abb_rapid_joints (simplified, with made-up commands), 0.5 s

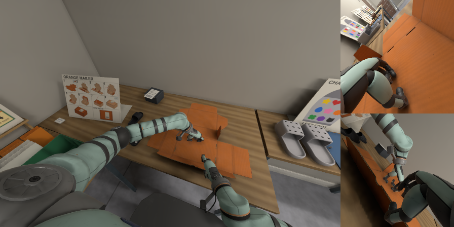R joints 24 41 -69 133 -3 -76 89, 332 -38 885, 40 21 -89, 80 40 45, 20, tips 14 17 89, 14 62 91, 5 37 62. L joints 49 27 -53 76 87 -62 -16, 486 25 817, 0 1 -100, -26 96 1, 14, tips 12 -21 88, 14 -59 88, 5 -36 61. Torso joints 295. Base. Camera 102 27 1427, 66 25 -71, 33 -94 -2
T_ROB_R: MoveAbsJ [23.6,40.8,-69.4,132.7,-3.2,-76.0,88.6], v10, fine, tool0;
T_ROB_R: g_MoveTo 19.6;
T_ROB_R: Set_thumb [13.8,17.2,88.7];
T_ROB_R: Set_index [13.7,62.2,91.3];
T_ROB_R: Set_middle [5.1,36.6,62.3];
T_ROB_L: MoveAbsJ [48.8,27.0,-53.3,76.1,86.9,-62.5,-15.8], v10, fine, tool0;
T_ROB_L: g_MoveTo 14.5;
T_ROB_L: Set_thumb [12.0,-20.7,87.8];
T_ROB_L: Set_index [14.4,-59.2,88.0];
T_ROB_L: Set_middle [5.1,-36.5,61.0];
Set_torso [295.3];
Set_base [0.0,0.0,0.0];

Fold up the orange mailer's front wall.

T_ROB_R: MoveAbsJ [40.3,47.3,-71.0,123.9,10.8,-55.7,80.0], v150, fine, tool0;
T_ROB_R: g_MoveTo 16.0;
T_ROB_R: Set_thumb [11.4,20.4,89.8];
T_ROB_R: Set_index [13.5,61.7,91.7];
T_ROB_R: Set_middle [5.1,36.6,62.4];
T_ROB_L: MoveAbsJ [48.3,26.5,-53.7,75.0,86.6,-62.1,-17.0], v20, fine, tool0;
T_ROB_L: g_MoveTo 19.1;
T_ROB_L: Set_thumb [13.3,-16.9,90.5];
T_ROB_L: Set_index [13.5,-61.2,91.0];
T_ROB_L: Set_middle [5.1,-36.5,60.4];
Set_torso [294.3];
Set_base [0.1,0.1,0.0];
